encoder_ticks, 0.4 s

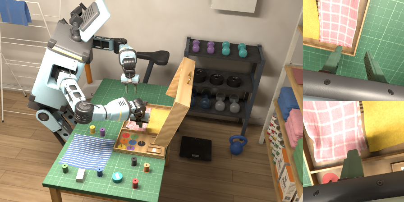R joints 94 68 -78 95 98 -70 -54, 505 -373 56, 9 34 -94, 97 -23 1, 0. L joints 115 -14 -85 70 -95 95 -20, 447 -161 164, 6 0 -100, -97 23 -6, 46. Torso joints 425. Base. Camera 429 -1855 1280, 7 82 -57, 100 -6 4
3118,2827,1158,3129,3165,1247,1433,0,3359,1886,1085,2843,969,3124,1825,46,425,0,0,2048

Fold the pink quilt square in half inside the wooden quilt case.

3099,2813,1154,3105,3157,1267,1418,0,3358,1886,1085,2843,969,3124,1825,46,425,0,0,2048
